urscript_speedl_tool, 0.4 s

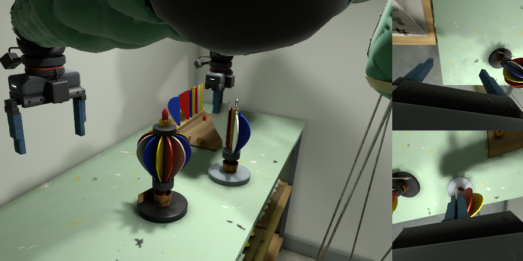R 86 323 1053, 0 100 0, 44 0 90, 3. L -255 256 599, 1 100 0, 61 0 80, 110. Base. Camera 547, 2 35 93, 100 -6 0

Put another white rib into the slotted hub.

speedl(in_tool([-0.017, 0.005, 0.011, 0.00, 0.00, 0.05]), a=5) # right
rq_move(255) # right
speedl(in_tool([0.000, 0.000, 0.000, 0.00, 0.00, 0.00]), a=5) # left
rq_move(0) # left
set_base([0.000, 0.000, 0.000])
